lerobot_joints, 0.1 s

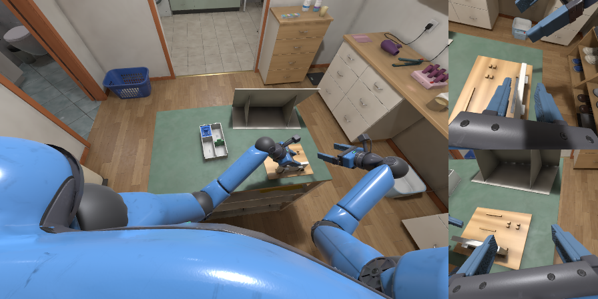R joints 36 17 95 48 -95 115, 571 -372 151, 58 50 -65, 66 -76 0, 94. L joints -37 18 90 27 -66 146, 505 -226 132, 26 -72 -65, -94 -34 1, 42. Torso joints 739. Base. Camera 97 14 790, 51 11 -85, 22 -98 0
{"right_j1.pos": 36.4, "right_j2.pos": 17.3, "right_j3.pos": 95.3, "right_j4.pos": 48.4, "right_j5.pos": -95.5, "right_j6.pos": 115.2, "right_grip.pos": 100, "left_j1.pos": -37.3, "left_j2.pos": 18.4, "left_j3.pos": 90.2, "left_j4.pos": 27.1, "left_j5.pos": -66.3, "left_j6.pos": 146.3, "left_grip.pos": 44, "t1.pos": 739.1, "forward.pos": 0.0, "left.pos": 0.0, "turn_left.pos": 0.0}

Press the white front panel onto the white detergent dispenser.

{"right_j1.pos": 36.5, "right_j2.pos": 17.3, "right_j3.pos": 95.3, "right_j4.pos": 48.5, "right_j5.pos": -95.5, "right_j6.pos": 115.2, "right_grip.pos": 100, "left_j1.pos": -37.4, "left_j2.pos": 18.5, "left_j3.pos": 90.1, "left_j4.pos": 27.2, "left_j5.pos": -66.2, "left_j6.pos": 146.3, "left_grip.pos": 44, "t1.pos": 739.1, "forward.pos": 0.1, "left.pos": -0.1, "turn_left.pos": 0.0}
